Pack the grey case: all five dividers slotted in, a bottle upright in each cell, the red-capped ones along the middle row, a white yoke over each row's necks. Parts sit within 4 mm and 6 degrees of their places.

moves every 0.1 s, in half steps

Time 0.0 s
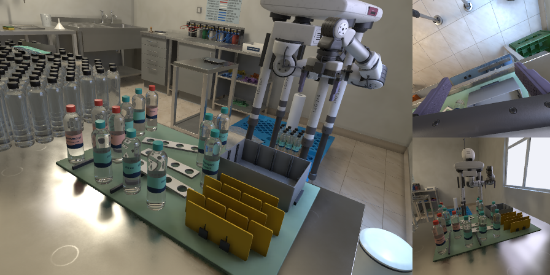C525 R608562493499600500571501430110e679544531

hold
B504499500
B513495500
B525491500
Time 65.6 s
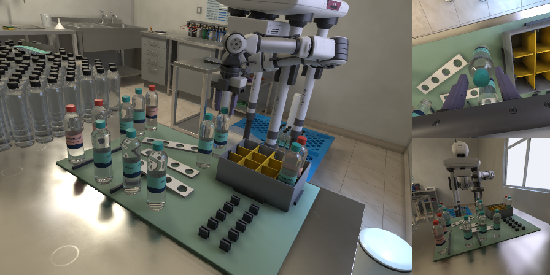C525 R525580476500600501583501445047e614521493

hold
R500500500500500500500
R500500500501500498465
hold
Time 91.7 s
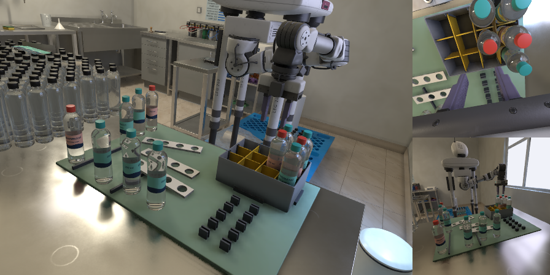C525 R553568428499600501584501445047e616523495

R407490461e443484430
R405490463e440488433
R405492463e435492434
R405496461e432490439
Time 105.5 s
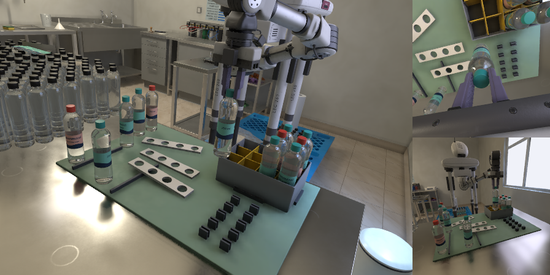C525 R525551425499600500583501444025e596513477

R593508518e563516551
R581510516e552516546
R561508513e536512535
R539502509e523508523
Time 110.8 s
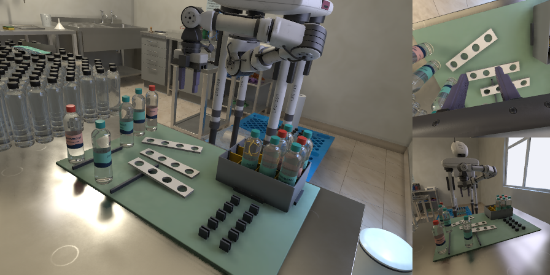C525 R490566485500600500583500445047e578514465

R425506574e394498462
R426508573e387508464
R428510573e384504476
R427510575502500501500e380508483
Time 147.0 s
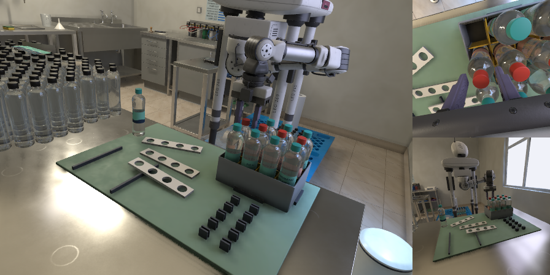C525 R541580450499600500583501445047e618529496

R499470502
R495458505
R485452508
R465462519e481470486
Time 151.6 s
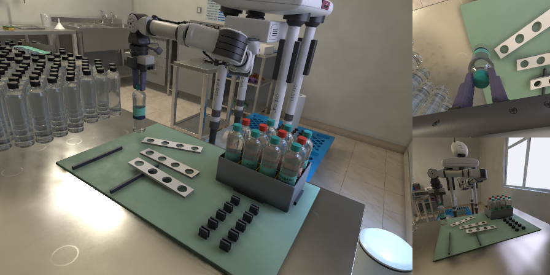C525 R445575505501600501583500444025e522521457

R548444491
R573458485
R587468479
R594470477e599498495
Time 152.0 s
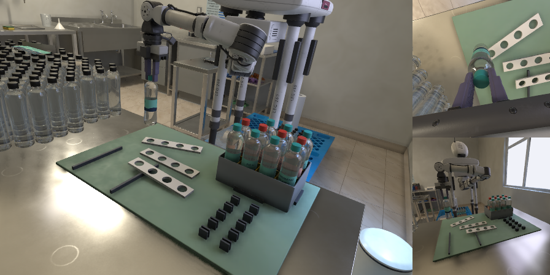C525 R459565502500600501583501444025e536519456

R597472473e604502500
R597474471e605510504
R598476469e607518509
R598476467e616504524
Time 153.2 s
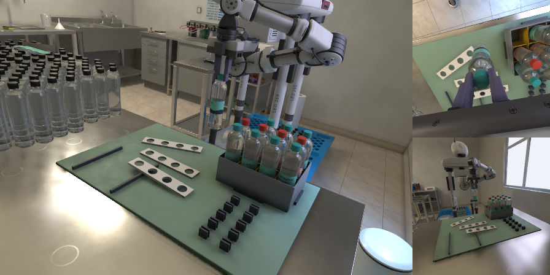C525 R522553479500600501583501444025e608519486

R591492451e562496590
R589494448e550492587
R584500451e538498571
R575506455e526492561
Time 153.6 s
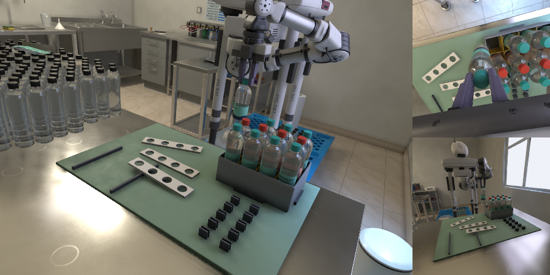C525 R541552468499600501583501444025e620519504

R556506464498500499500e517494544
R536502477e509502521
R516500488e503504505
R505498495
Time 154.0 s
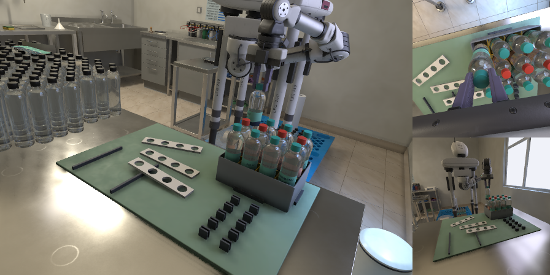C525 R550554463499600500583500444025e622519511

hold
hold
R498508501
R498518501
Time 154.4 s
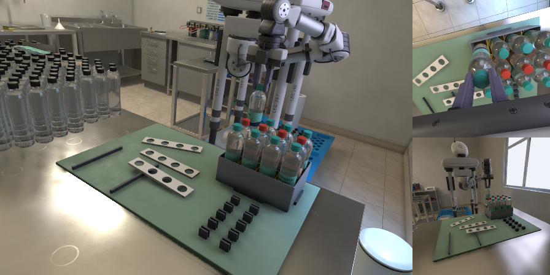C525 R550554463499600500583500444025e622519511

R499526502
R500528500
R500530500
R500532500e502510501
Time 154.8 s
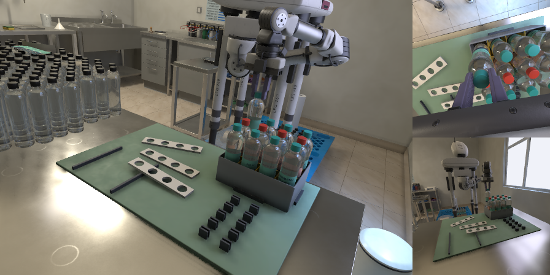C525 R549561463499600500583500444025e624523510

R499540502e504514501
R500550500e506522500
R500556500e506526500
R499556502e504524499
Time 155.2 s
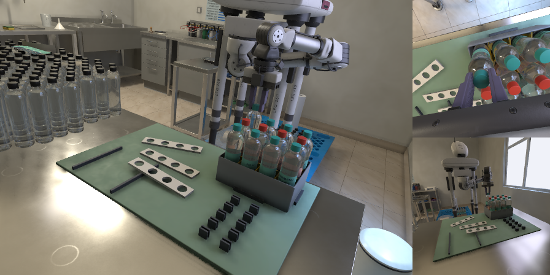C525 R549572463499600500583500444025e625527511

R499542502
R499528502502500501522
R500514500
hold
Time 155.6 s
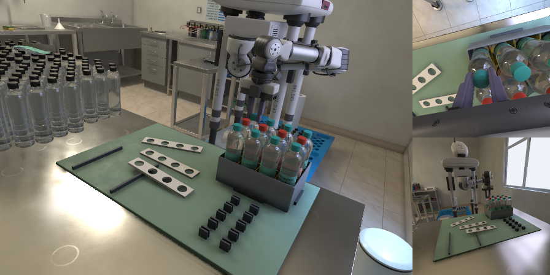C525 R549580463499600501583501444025e626531510

R500500500
hold
hold
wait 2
R500496500
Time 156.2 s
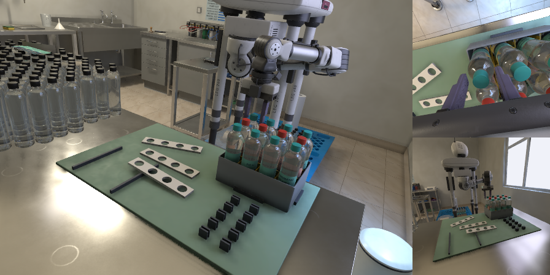C525 R549580463499600501583501444047e626531510

R500482500e500480500
R500464500e500462500
R502454501e500454500
R502454501e500454500
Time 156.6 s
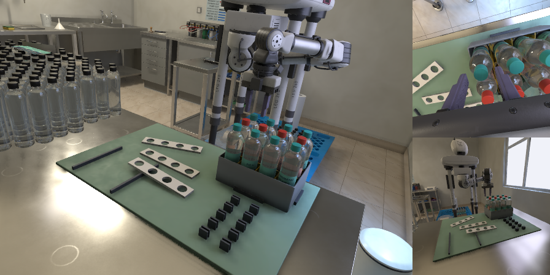C525 R549573463499600501583501444047e626524510

R500458500e500456500
R500468500e500464500
R500484500
hold
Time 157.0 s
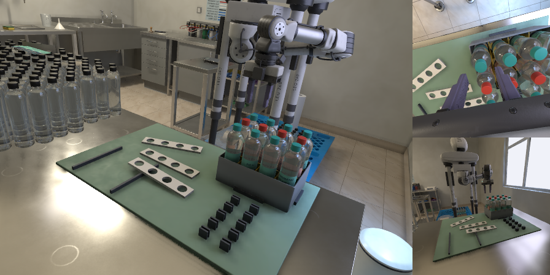C525 R549566463499600501583501444047e626517510

hold
hold
hold
R488500505500504500511
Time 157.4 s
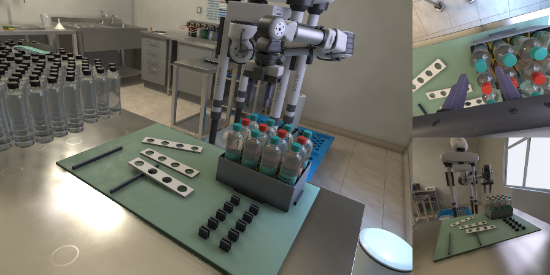C525 R549566463499600501583501444047e626517510

R474502509500512500500
R456506515500522500500
R440510521500528500500
R429518524500532500500
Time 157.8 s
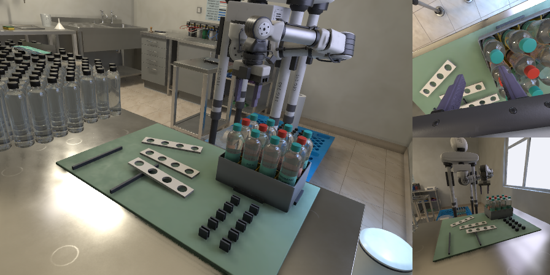C525 R539568467500600501572501431058e622517503

R425528525500536500500e465498434
R424540526500536500500
R425550529500536500500
R424558526500536500500
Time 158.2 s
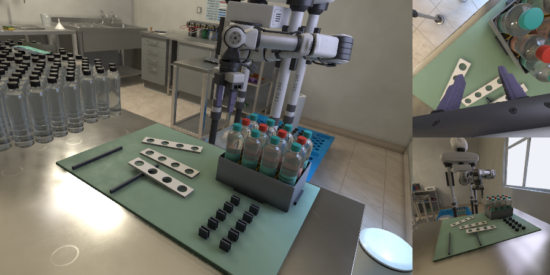C525 R522577473500600501550501414058e613519487

R424562526499536502500
R424566526499536502500
R424568526500536500500e425528427
R426568525500536500500e419530434
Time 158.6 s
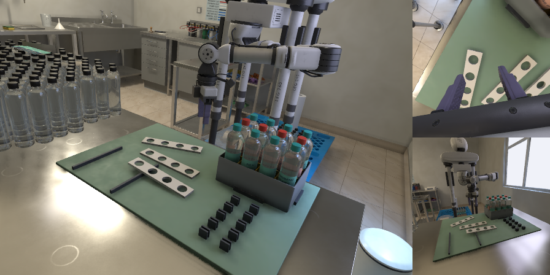C525 R506592478500600501525501403058e597525470

R426570525499536502500e412536442
R428572526499536502500e413538448
R430572526500534500500
R433570525500532500500
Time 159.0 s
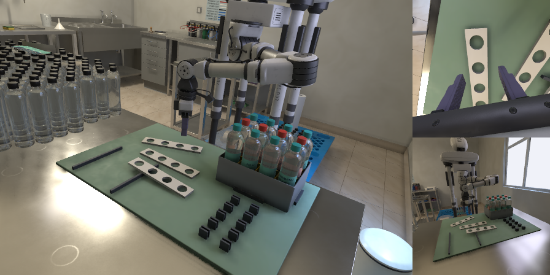C525 R490608484501600501498501400058e577533458

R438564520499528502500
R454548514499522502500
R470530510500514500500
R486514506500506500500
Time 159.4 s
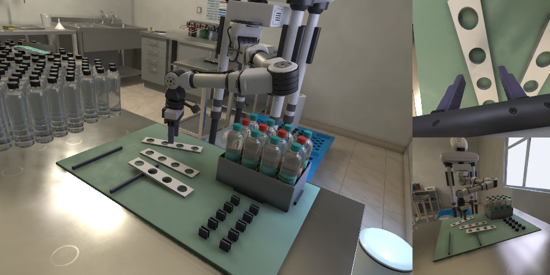C525 R481617487500600501484501401058e564541454

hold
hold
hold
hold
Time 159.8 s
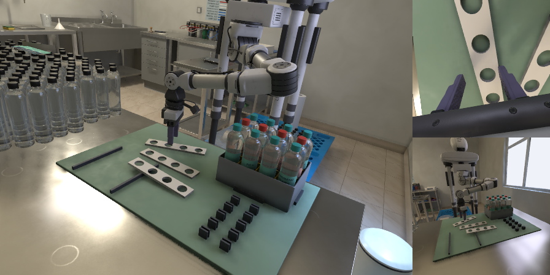C525 R481617487500600501484501401058e563541454

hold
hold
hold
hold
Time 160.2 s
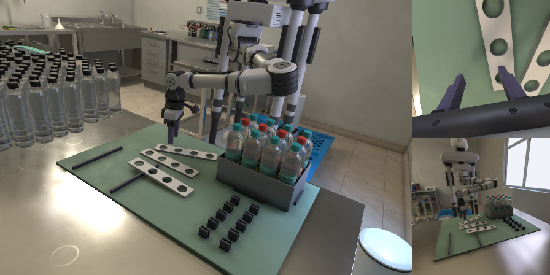C525 R481617487500600501484501401058e563541454

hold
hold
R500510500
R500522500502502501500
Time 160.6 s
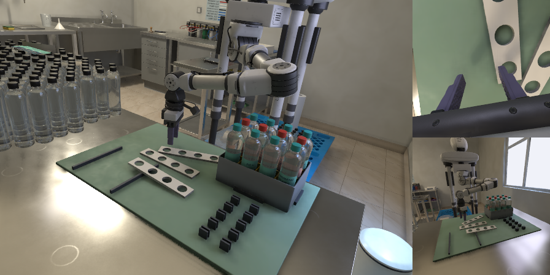C525 R481619487500600501484501401058e563542454

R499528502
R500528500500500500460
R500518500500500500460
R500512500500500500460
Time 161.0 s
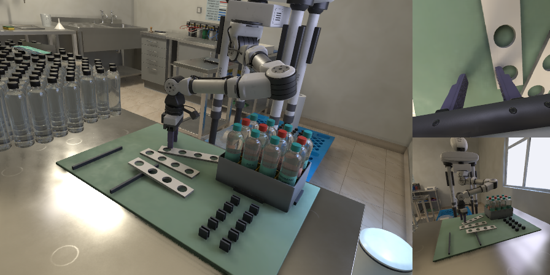C525 R481622487500600501483501401041e563544454

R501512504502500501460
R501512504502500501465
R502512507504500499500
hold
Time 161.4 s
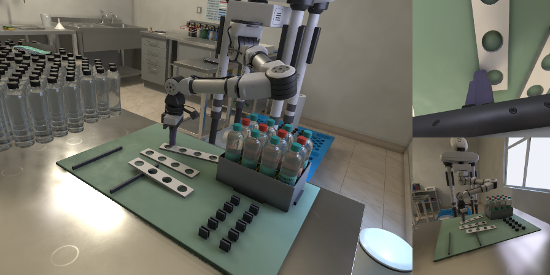C525 R481622486499600500483500401000e563544454

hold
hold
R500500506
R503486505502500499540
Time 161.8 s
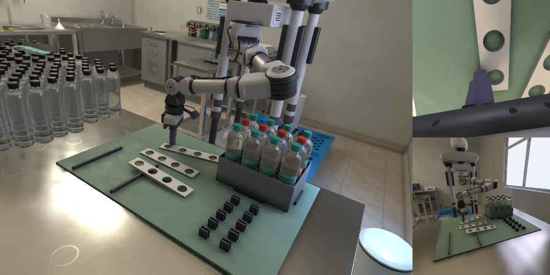C525 R481622487500600501483501401000e563544454

R507472498502502501540e508476500
R517464490502504501540
R536472475500506500540
R555486461500510500540
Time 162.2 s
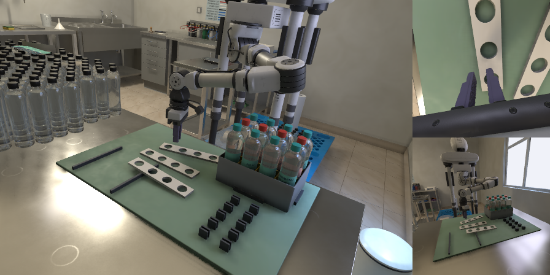C525 R487616483500600501479501402026e569539455

R564496458500512500539
R561502459500512500500
R546508469500508500500
R528512481500504500500
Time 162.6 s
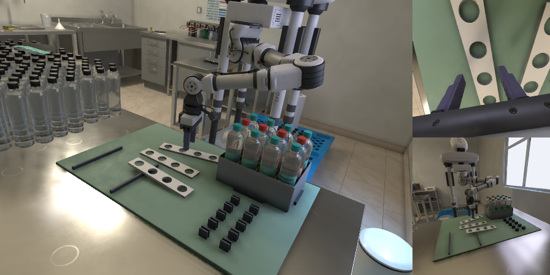C525 R498616476499600502472501404058e584535461

R513510491
hold
hold
hold
R500510500500502500500
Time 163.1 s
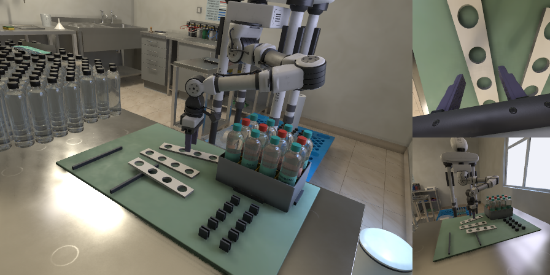C525 R499617475499600501472501404058e586536462

R500522500
R498530499
R498528499500500500460e493508496
R499518502500500500460e495500496
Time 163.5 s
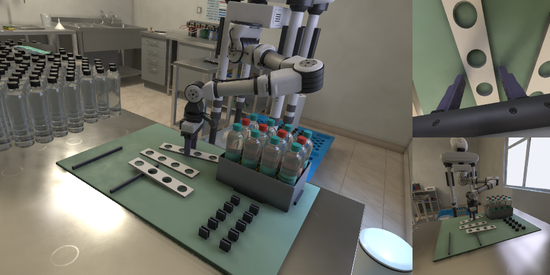C525 R499623475499600502471501404058e585538462

R500508500498500499460e494504498
hold
R500500500500500500460
R500500500500500500490
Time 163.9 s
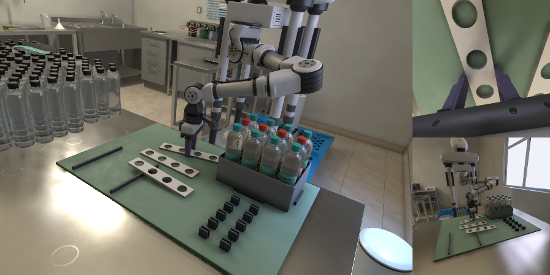C525 R499624475499600501471501404045e584539461

R500500500500500500490
R500500500500500500490
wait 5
R502486501
R502466501
R504442499
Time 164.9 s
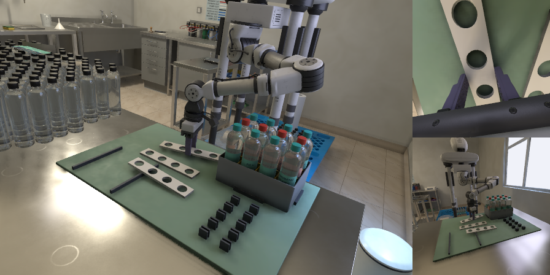C525 R499620475499600501471501404045e585537462

R507422498
R514408494
R521404491e531438523
R526402491e536440529
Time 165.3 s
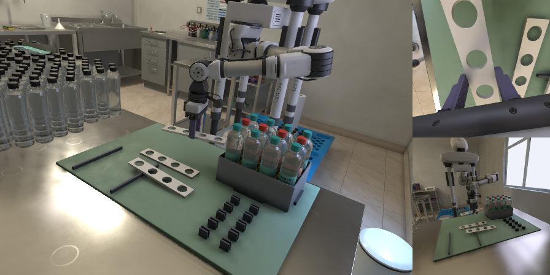C525 R502601474499600501471500404045e591526465

R526402491e533444532
R527404491
R530406490
R537410486501502498500
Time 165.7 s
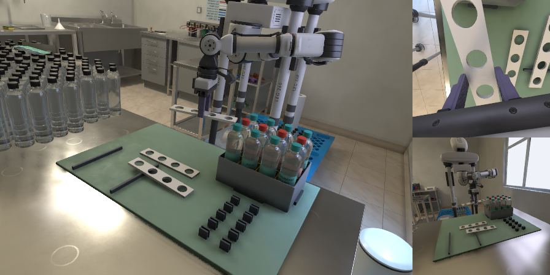C525 R508580472499600500471500404045e598515473

R549422481501504498500
R567444475502506501500e558492560
R583466469502510501500e566508568
R593484466500512500500e562524569
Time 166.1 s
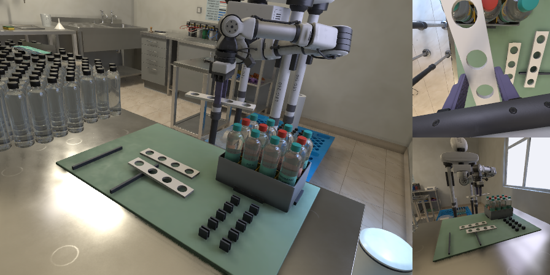C525 R522567467499600501465501406045e610513486

R595494464498514499500e559528573
R595500464501514498500e551530568
R597504465501514498500e540530563
R597508465498514499500e536530564
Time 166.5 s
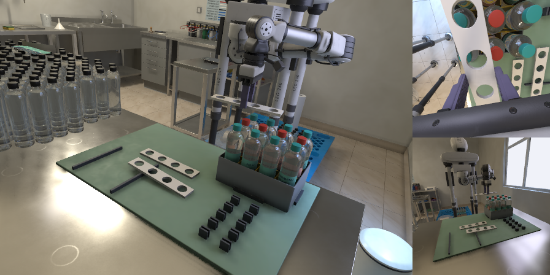C525 R543567459499600501455500410045e622520501

R595510464498514499500e529528558
R590512467501512498500e525526551
R581512471501512498500e518522540
R560508477498510499500e509512527
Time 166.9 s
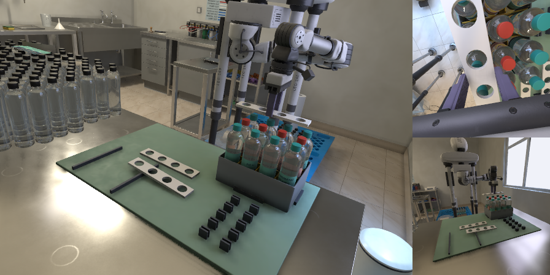C525 R562569452499600501447500415045e628526512

R537506486498506499500
R519504493
hold
hold
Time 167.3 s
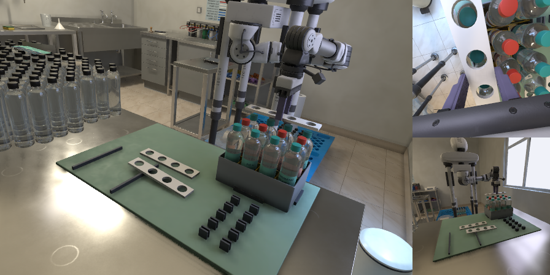C525 R568570450499600500444499417045e629527515

hold
R500506500
R500514500502500501500
R499520502
R500520500
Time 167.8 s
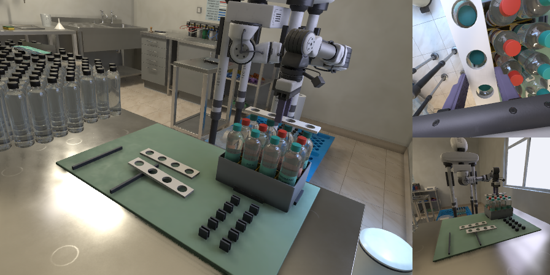C525 R568573450499600501444500417045e629529515

R500520500
R500520500
R500520500
R500520500
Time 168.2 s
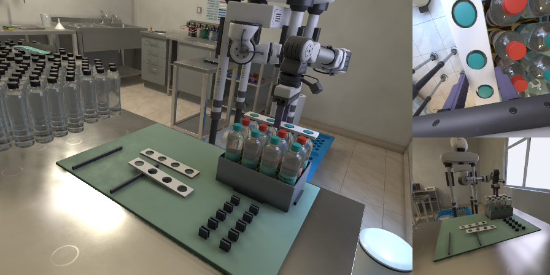C525 R568577450499600501445500417045e629532515

R499520502
R500518500500500500514
R500510500500500500507
hold
